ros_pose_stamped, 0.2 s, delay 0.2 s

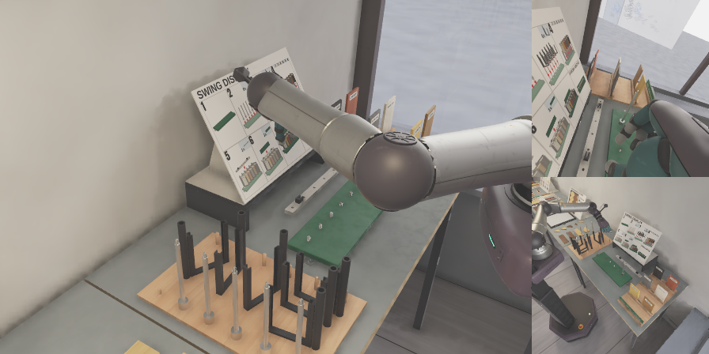R 546 -223 256, 17 -31 -94, -56 -81 17, 12, tips 15 28 124, 15 66 125, 7 44 74, -10 40 66, -21 39 60. Base. Camera 393 773 773, 17 -83 -53, -98 -21 1
pose: {position: {x: 0.5463, y: -0.2235, z: 0.2565}, orientation: {x: 0.943, y: -0.279, z: 0.126, w: 0.128}}
gripper: {position: 0.0124}
thumb: {thumb_x: 0.0145, thumb_y: 0.0276, thumb_z: 0.1244}
index: {index_x: 0.0149, index_y: 0.0661, index_z: 0.1255}
middle: {middle_x: 0.0066, middle_y: 0.0439, middle_z: 0.0744}
ring: {ring_x: -0.0097, ring_y: 0.0399, ring_z: 0.0660}
little: {little_x: -0.0212, little_y: 0.0389, little_z: 0.0598}
base: {forward: 0.0000, left: 0.0000, turn_left: 0.000}

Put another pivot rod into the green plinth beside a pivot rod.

pose: {position: {x: 0.5921, y: -0.1443, z: 0.2585}, orientation: {x: 0.982, y: -0.106, z: 0.119, w: 0.101}}
gripper: {position: 0.0127}
thumb: {thumb_x: 0.0147, thumb_y: 0.0274, thumb_z: 0.1244}
index: {index_x: 0.0148, index_y: 0.0666, index_z: 0.1256}
middle: {middle_x: 0.0065, middle_y: 0.0441, middle_z: 0.0736}
ring: {ring_x: -0.0098, ring_y: 0.0399, ring_z: 0.0654}
little: {little_x: -0.0212, little_y: 0.0389, little_z: 0.0600}
